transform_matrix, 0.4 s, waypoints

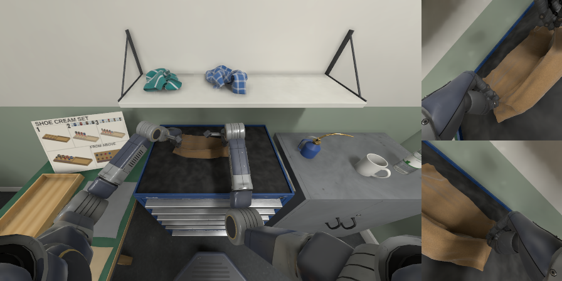R 619 -71 995, 3 0 -100, 100 0 3, 0, tips 13 46 123, 21 54 126, 4 51 125, -12 47 122, -28 49 109. L 620 175 995, 6 -2 -100, -94 34 -6, 0, tips 15 -40 125, 22 -49 125, 5 -49 126, -13 -47 122, -27 -49 110. Base. Head 0 46. Camera 115 1 1549, 70 0 -72, 0 -100 0
right matrix: 0.000 0.999 0.035 0.619 1.000 0.000 -0.003 -0.071 -0.003 0.035 -0.999 0.995; gripper: 0.000; thumb: 0.013 0.046 0.123; index: 0.021 0.054 0.126; middle: 0.004 0.051 0.125; ring: -0.012 0.047 0.122; little: -0.028 0.049 0.109
left matrix: -0.342 -0.938 0.060 0.620 -0.940 0.341 -0.023 0.175 0.001 -0.064 -0.998 0.995; gripper: 0.000; thumb: 0.015 -0.040 0.125; index: 0.022 -0.049 0.125; middle: 0.005 -0.049 0.126; ring: -0.013 -0.047 0.122; little: -0.027 -0.049 0.110
base: 0.000 0.000 0.000
head: 0.002 0.798

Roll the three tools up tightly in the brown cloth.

right matrix: 0.000 0.999 0.034 0.620 1.000 0.000 -0.003 -0.071 -0.003 0.034 -0.999 0.994; thumb: 0.016 0.059 0.118; index: 0.020 0.042 0.121; middle: 0.004 0.048 0.123; ring: -0.012 0.048 0.122
left matrix: -0.341 -0.938 0.061 0.620 -0.940 0.340 -0.021 0.176 -0.001 -0.065 -0.998 0.995; thumb: 0.017 -0.061 0.117; index: 0.020 -0.037 0.121; middle: 0.005 -0.044 0.123; ring: -0.013 -0.048 0.122; little: -0.028 -0.049 0.110
